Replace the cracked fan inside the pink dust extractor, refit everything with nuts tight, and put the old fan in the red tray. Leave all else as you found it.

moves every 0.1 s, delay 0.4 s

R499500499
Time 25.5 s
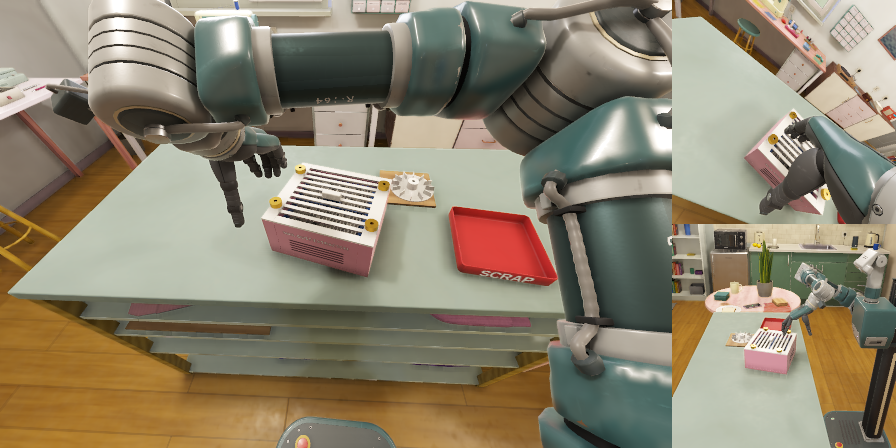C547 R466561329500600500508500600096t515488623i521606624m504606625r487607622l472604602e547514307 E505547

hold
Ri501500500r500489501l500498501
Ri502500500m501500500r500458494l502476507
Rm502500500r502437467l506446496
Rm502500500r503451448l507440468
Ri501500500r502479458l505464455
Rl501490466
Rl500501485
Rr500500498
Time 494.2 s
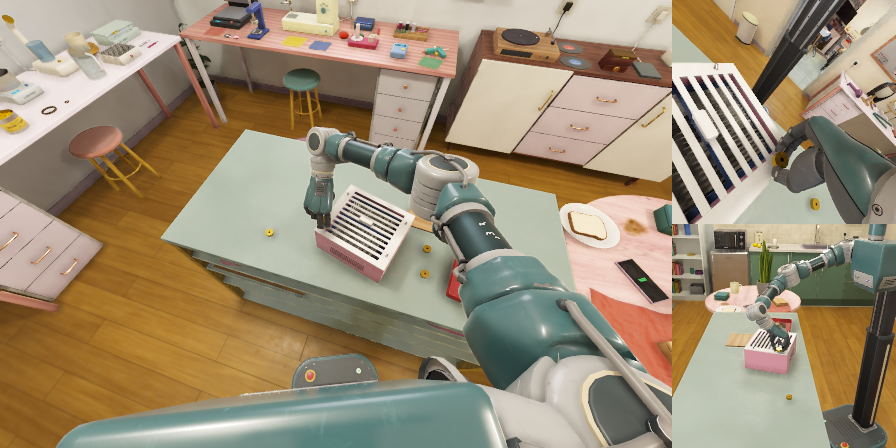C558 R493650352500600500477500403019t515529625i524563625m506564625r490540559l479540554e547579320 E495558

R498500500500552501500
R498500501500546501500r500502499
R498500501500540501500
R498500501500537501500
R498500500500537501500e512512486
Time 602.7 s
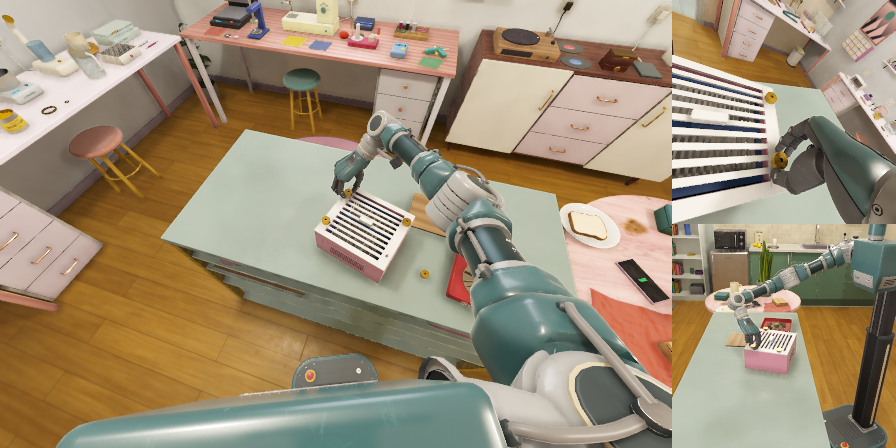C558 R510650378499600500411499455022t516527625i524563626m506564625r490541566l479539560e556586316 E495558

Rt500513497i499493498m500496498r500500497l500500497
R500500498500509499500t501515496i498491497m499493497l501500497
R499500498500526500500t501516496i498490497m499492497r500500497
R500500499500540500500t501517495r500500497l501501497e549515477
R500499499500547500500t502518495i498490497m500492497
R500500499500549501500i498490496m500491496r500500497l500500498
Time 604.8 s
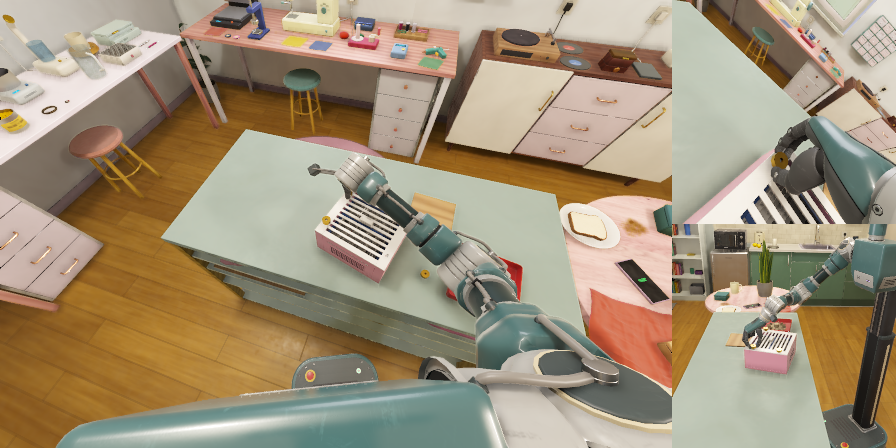C558 R510651378500600499517501599018t516528624i524561625m506562625r490543556l478542551e565611295 E495558

R499499499500511499500
hold
hold
R500498499500515500500e487498506
R500498499500527500500
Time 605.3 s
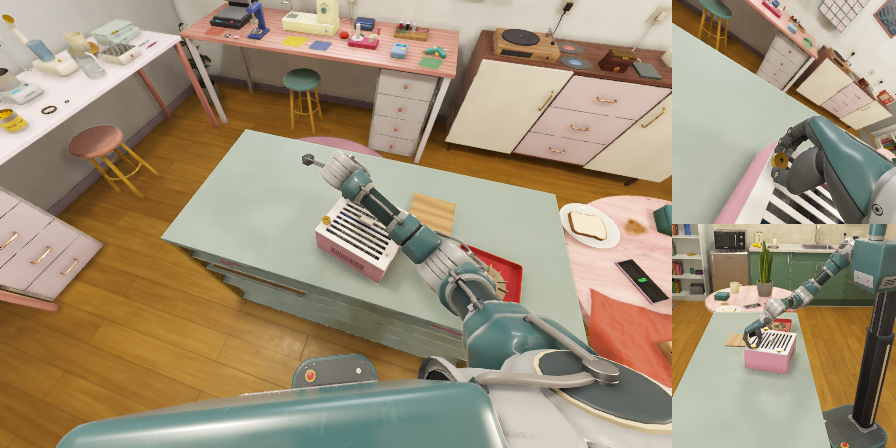C558 R510651378500600500548501588018t515528624i524560625m506562625r490543556l478542551e557613296 E495558

R500499499500522500500
hold
R500498498500502500500t505518494i498491497
hold
R500499499
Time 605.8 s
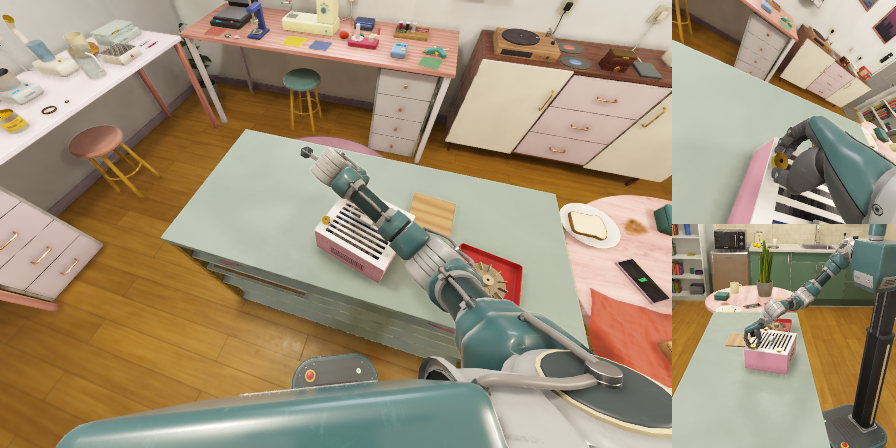C558 R510650378500600500570500571018t513528624i524560625m506562625r490543556l478542551e549613298 E495558

hold
R500498499500503499500
R500498498500518500500t506519494
R500498498500532500500
R499499498499526500500
R500499499499511500500
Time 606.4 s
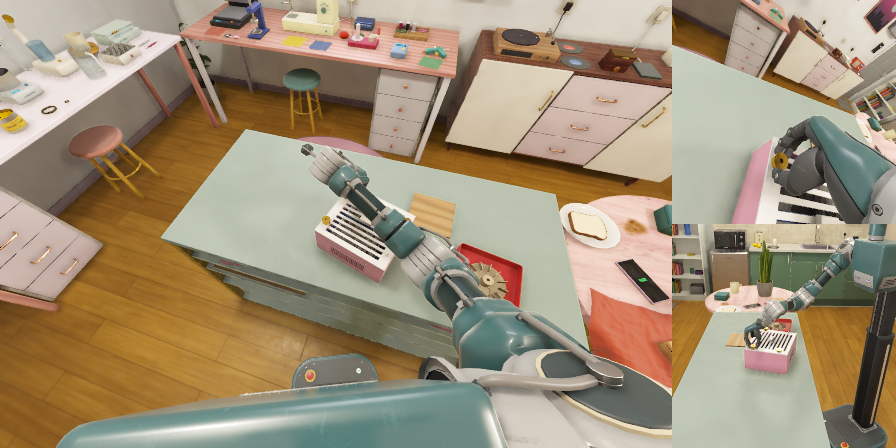C558 R510651378499600500571500570018t514528624i524559625m506562625r490543556l478542551e548613298 E495558

R500499498500503500500
hold
Rt508519495
hold
Rt506514497i498493498m500494498
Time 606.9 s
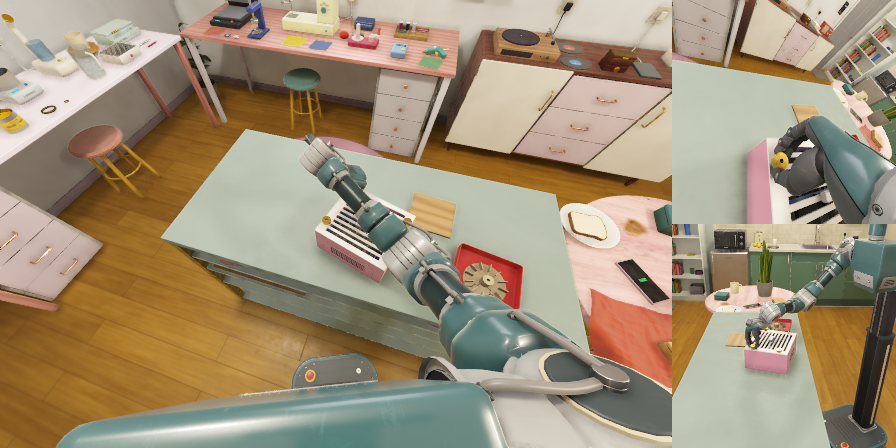C558 R511650378499600499591501542017t514528624i525559625m506561624r490543556l478542551e538610301 E495558

R500498499t502505499i499498499m500498499
Rt499500500i500501500m500501500
Rt500499500i500501500m500501500
Rt500499499i500501500m500502500
Rt500499499i500502500m500503500
Rt500496499i500507500m500506500r500499501l500499501
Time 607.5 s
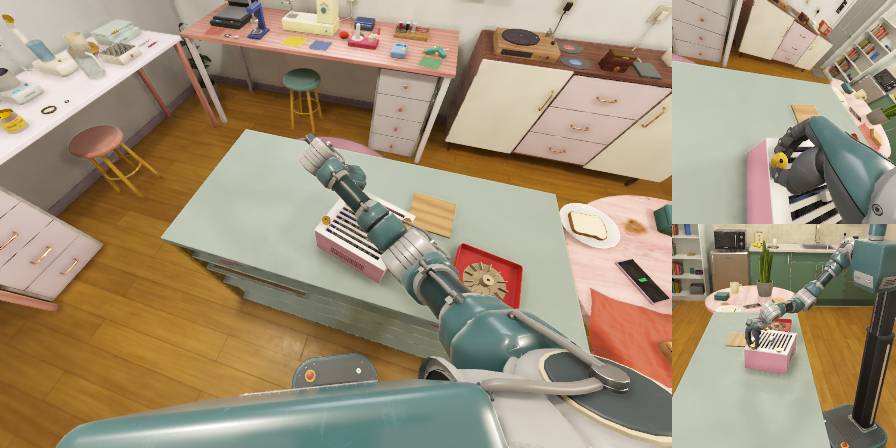C558 R511650378500600500591500541019t514527624i525560625m506561625r490543556l478542551e538610301 E495558

Rt501494500i499509500m500507500r500497503
Rt501496501m500506501r500498506l500499504
R498499499t501500501
R497499499r500500503l501499506
Rt501502500r500500502
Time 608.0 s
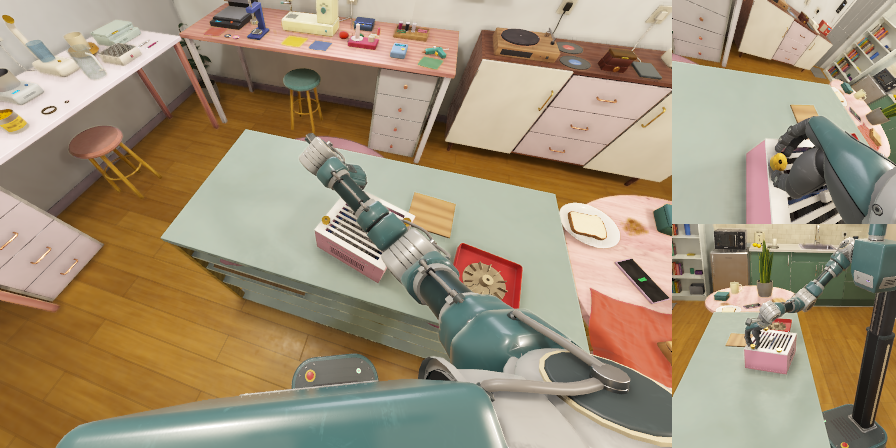C558 R511650379500600500591501541031t514522624i525568625m506568625r490541557l478541551e537610301 E495558

Rr500500502l501499504
Rr500500502l500500502
Rr500500502l500500501
R499499499500488500500t500502500i500499500m500499500r500500502
R499499500501466500500e535506493
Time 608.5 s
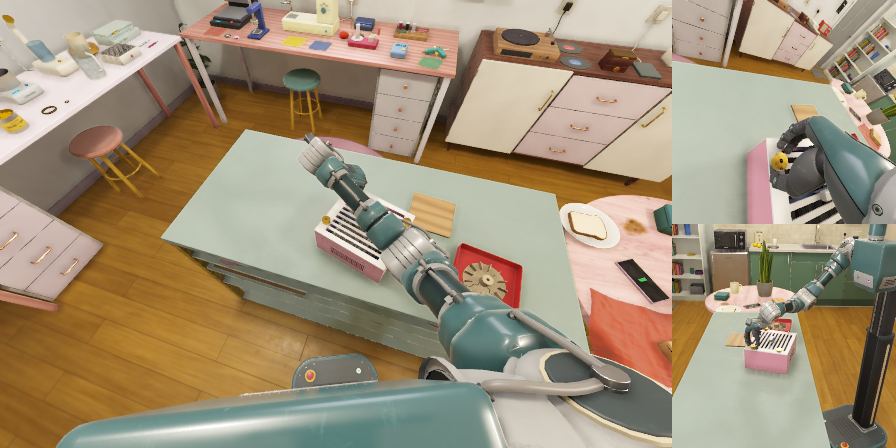C558 R510650379500600500591501541034t515522625i524571625m506571626r490540563l479539558e537610301 E495558

R500499499501450499500t500505500i500495500m500494500
R501500498501445499500t500505500i500495500
R499501498501456500500t500505500i500495500m500494500
R498501499500477500500t500500499i500494500m500494500
Rt500499500i500495500m500494500
Ri500494500m500499500
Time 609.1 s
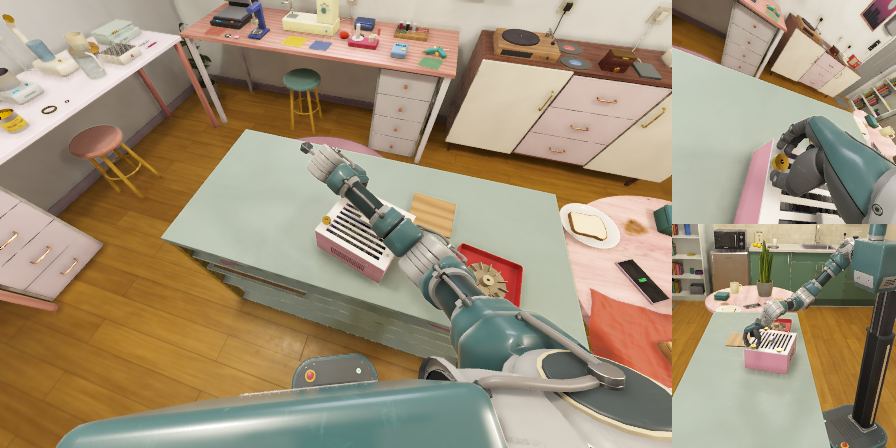C558 R510650379500600500566500575030t515524625i524569625m506569626r490540566l479539559e550612298 E495558

Ri500494500m500500499
R499500498t500502500i499498500m500497499
Rt500507498i499498498m500494498r500500499l500500499
R500500498500509500500t501511498i499496498m500493498r500500497l500500497
R500500498500525500500t501514497i499493498m499491497l501500497e479501506
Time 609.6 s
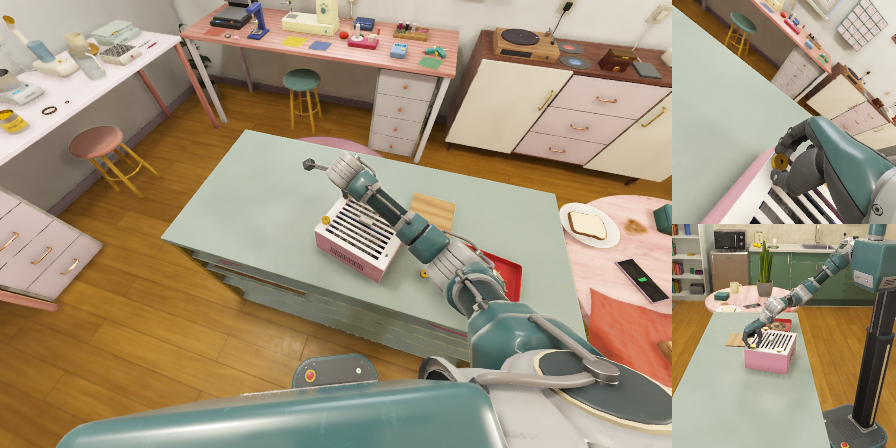C558 R509651379500600499531500595022t515525625i524560626m506562626r490540566l479539559e560612296 E495558

R499499498500536500500i498493498r500500497
R500499498500540500500t503514496i498492497m499490496r500500497l501501498
R500499498500541500500t506516496i498491497m500489495l501500498
R499499498500541500500t508518495i498490496m500489495r500500497l500500498
R498499498499532500500t510518495l500500498
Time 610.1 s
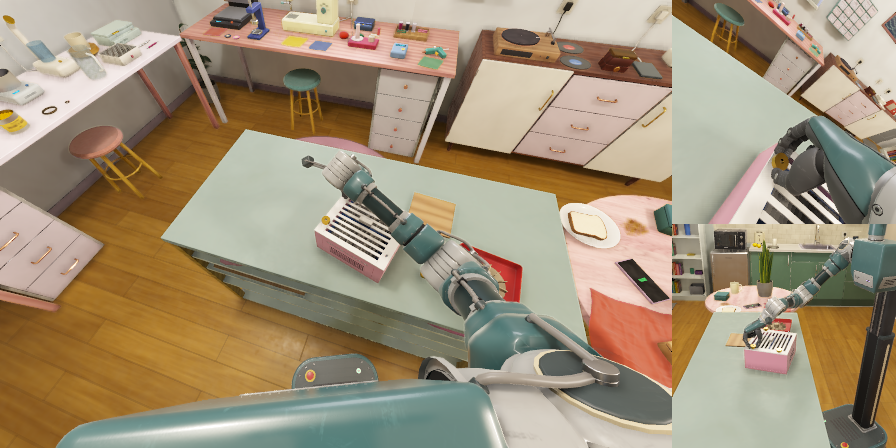C558 R509651379500600500546501589018t514527624i525560626m506562626r490540563l479539557e556613296 E495558

R498499498499517500500r500501497l500500498
R499499498m499488494l500501498
hold
Rt508517495r499501499l500501499
hold
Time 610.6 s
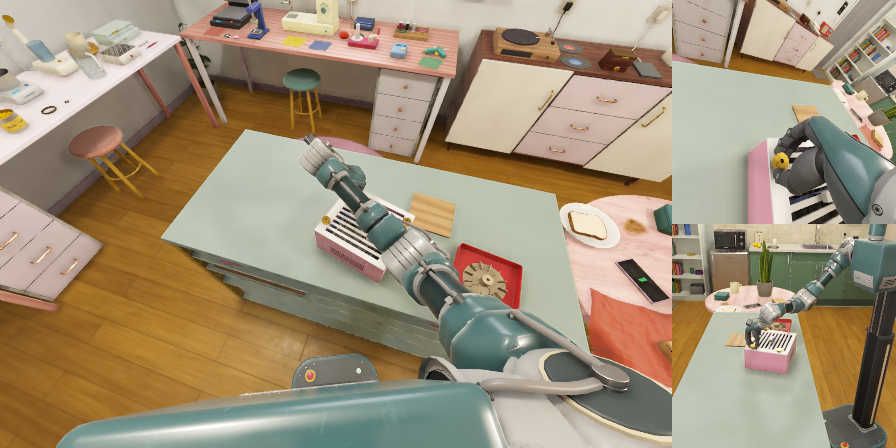C558 R510650379500600500592500539017t512529624i525559625m506562626r490540559l479540554e536610301 E495558

hold
R499498498t504508498i498496499m500494498
Rt499500500i500499500m500499500
R499498498t500499500i500501500m500501500r501500500
R499498498t500498500i500501500m500501500
Ri500502499m500502499
Rt500497500i499502499m500502499
Rt501493500i500510499m500508499r499499503l500500502
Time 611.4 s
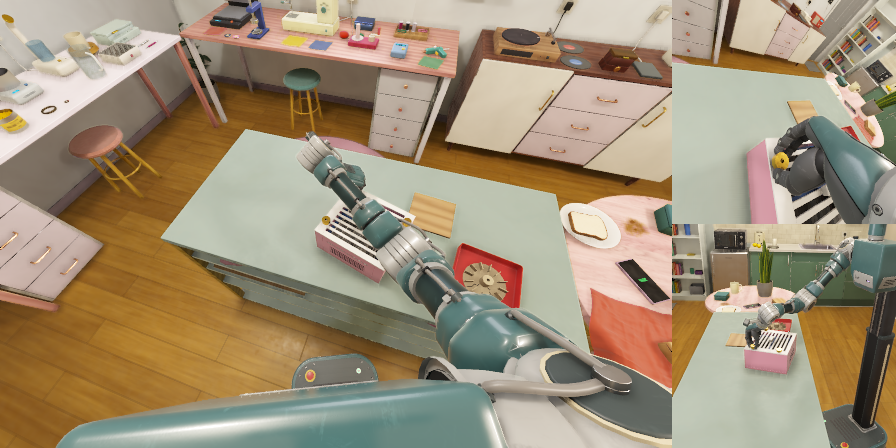C558 R510650378500600500594501534019t512527624i525560626m505563626r490541557l478541552e535610301 E495558

Rt502496500i499511500r499499504l500499503
Rt502498500i499507500m501505500
R499498499i499501500r500500505l501499505
R499494499t501500500
R500489499r500501503l500499504
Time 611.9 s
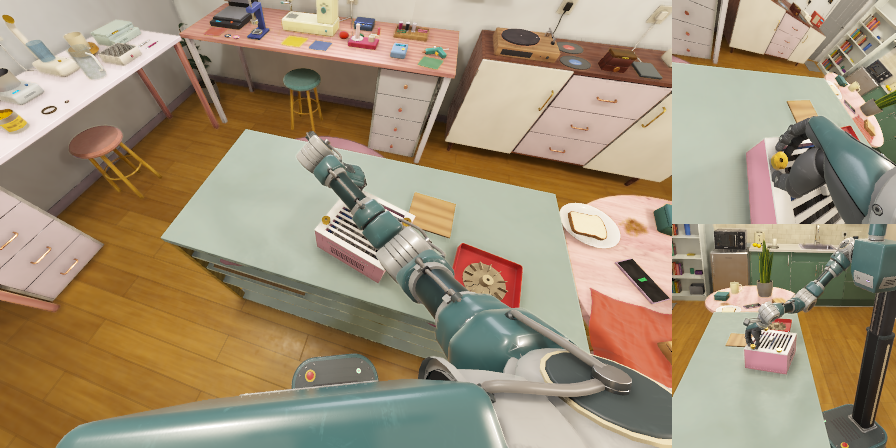C558 R510650378499600500594501534031t513522624i525568625m505569625r490540559l478541553e535610302 E495558

R502486497500498499500r500500502l500500502e508497503
R505485494500495499500l500500501
R511487488500491500500
R517489481500487500500
R525492473501482500500
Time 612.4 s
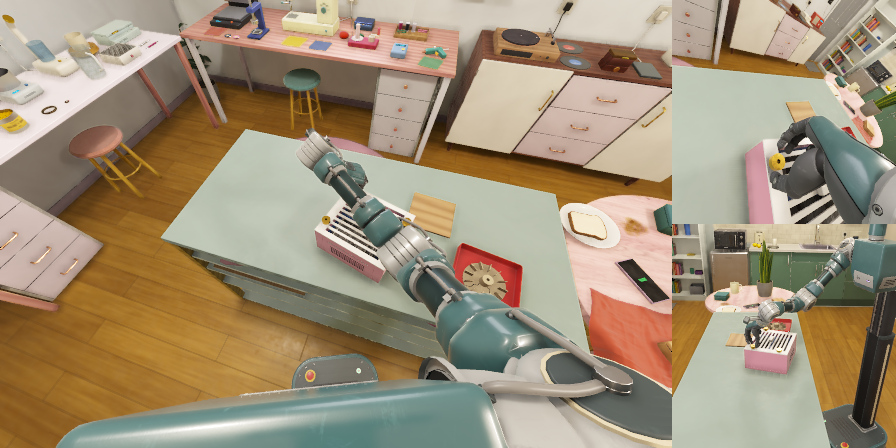C558 R510646378500600500594500535035t514522624i524572625m506572625r490541565l479539559e536609302 E495558

R531494467501479500500
R536496462500476500500
R540496459500473500500e571501460
R542497457500472500500e576491455
R541497456500472499500e575481451
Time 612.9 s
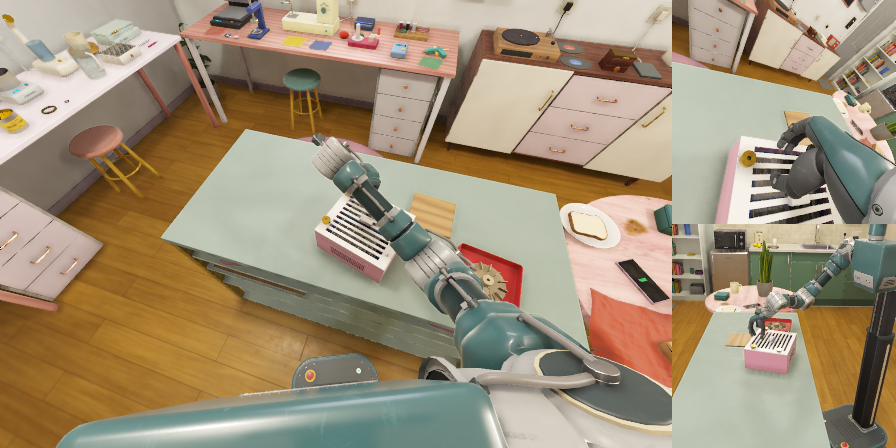C558 R521641367500600500581500559035t515522624i524572625m506572625r490540566l479539559e556615293 E495558

R538498459500472499500
R534498464500472500500
R528500470500472500500
R523501476500472500500
R519503479500472500500
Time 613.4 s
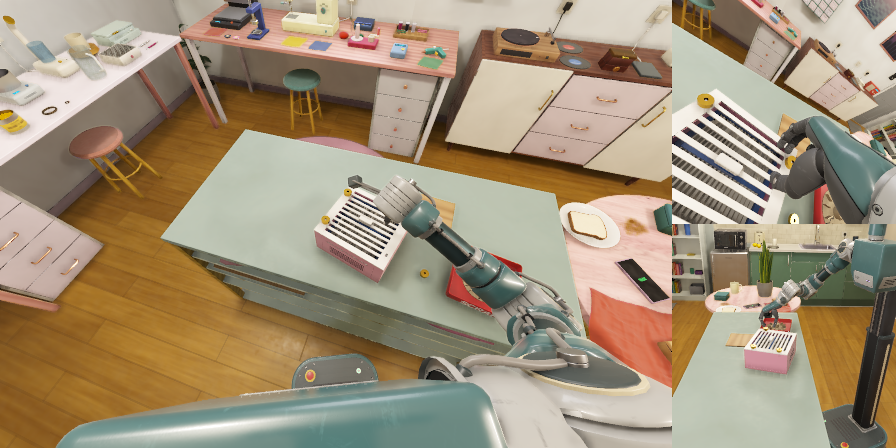C558 R543640346500600500541500591035t515522624i524572625m506572625r490540566l479539559e594609269 E495558

R517505481500471500500
R516508482500471500500
R516511483500472500500
R515514483500472501500
R514516485500473501500
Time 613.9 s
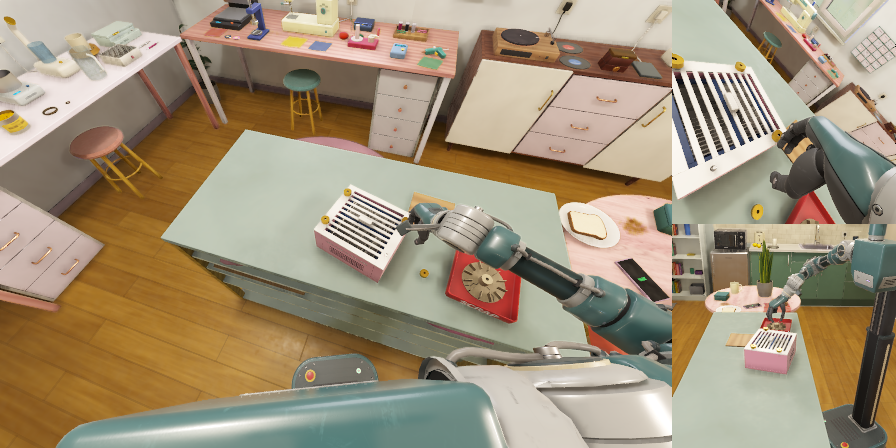C558 R556642333500600500489500599035t515522624i524572625m506572625r490540566l479539559e618580252 E495558

R511515489501476500500
R508514492501479500500
R506514492500480500500
R505517493500479499500
R504519493501479499500
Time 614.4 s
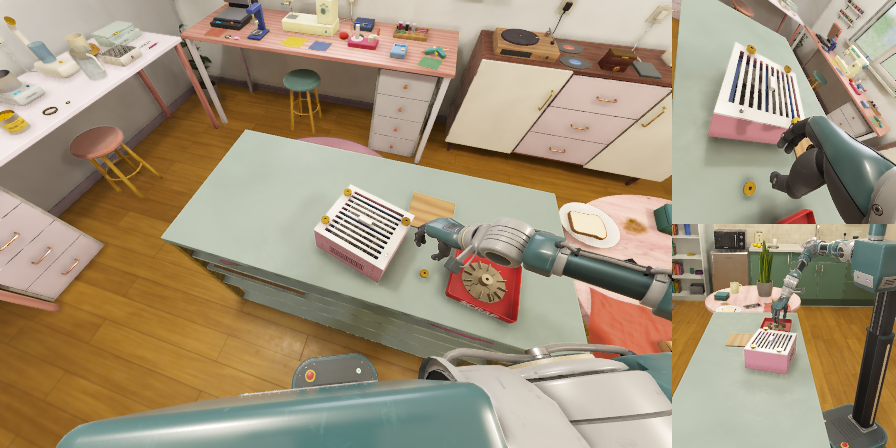C558 R564649325500600499443501582035t515522624i524572625m506572625r490540566l479539559e623558252 E495558

R503523493500477500500
R502528493500474500500
R500529495501474500500
R499527497501476500500
R499521498500479499500
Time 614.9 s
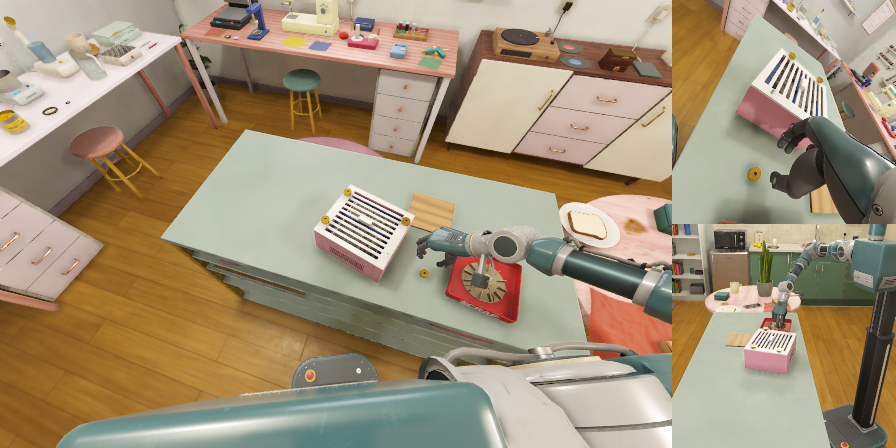C558 R567658322501600500419501558035t515522624i524572625m506572625r490540566l479539559e622562252 E495558

R499515499500483499500
R500509499500488500500
R500505499500492500500
R499502499
hold
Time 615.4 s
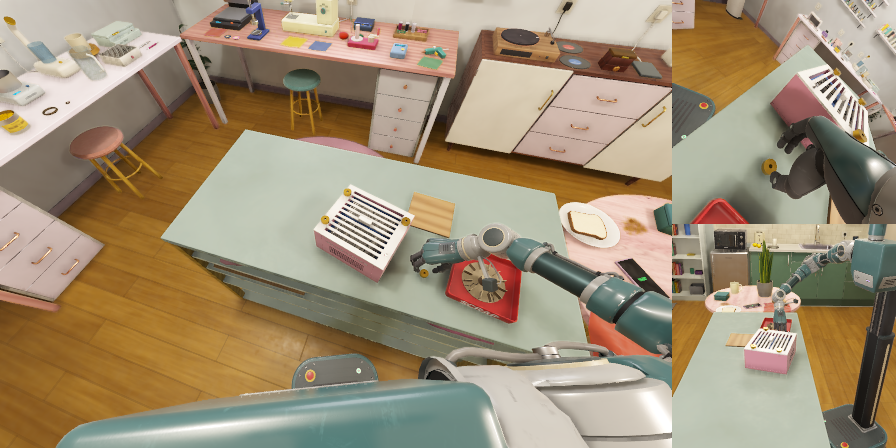C558 R567672320500600500401500516035t515522624i524572625m506572625r490540566l479539559e616583254 E495558

hold
hold
R501504498
R501509498500499499500t500502500i500499500m500498500
R500511498t500504500i500496500m500495500
R500510499
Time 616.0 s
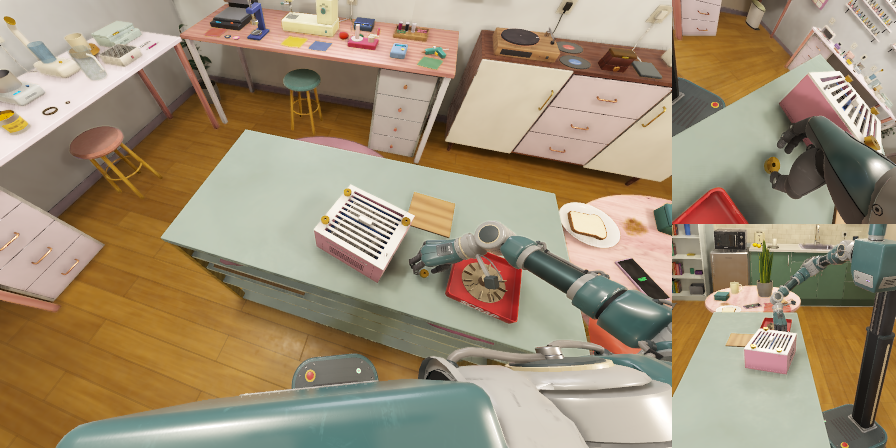C558 R568673320500600500400500509035t515522624i524572625m506572625r490540566l479539559e615586255 E495558

R500507499t500503500i500497500m500495500
R499504499t500503500i500497500m500495500
Rt500503500i500497500m500495500
Rt500503500i500497500m500495500
Rt500499501i500497501m500501500
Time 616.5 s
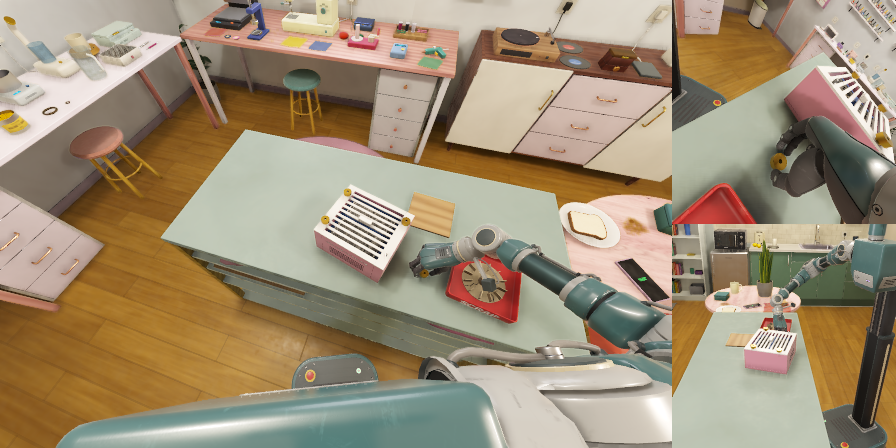C558 R568679320500600500400500508027t515525624i524568625m506566625r490540566l479539559e614589255 E495558

Rt500499500i500497500
Rt500499500i499495500
Ri499494500
R499499499t500503500i499500500m500499500
R499494499t501508499i500500499m500497499r500500499l500500499
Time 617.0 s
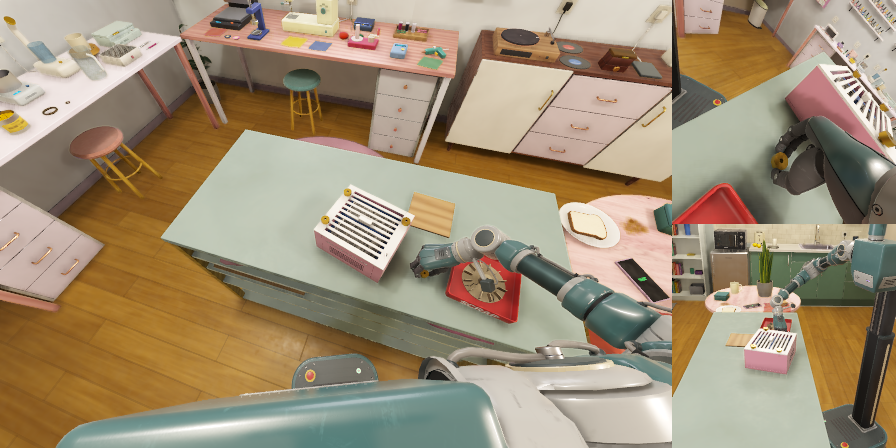C558 R568679320500600500400501508023t515526625i524563626m506564626r490540566l479539559e613589255 E495558

R499488499500498500500r500500497l500500497
R498480499501494500500i500496499m500497499
R497473500501488500500t500504499r500500497l501501497
R496470500500480500500r500501498
R494471501500474500500t500505499
